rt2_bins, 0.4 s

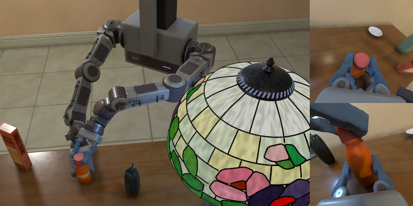R 650 27 47, 74 67 -6, 67 -74 0, 45. L 649 29 123, 89 0 -46, 0 -100 1, 33. Base. Camera 1141 577 983, -66 -35 -67, -46 89 -1

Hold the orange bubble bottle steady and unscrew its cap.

0 128 128 128 128 128 128 125 128 128 128 130 127 140 166 128 128 128
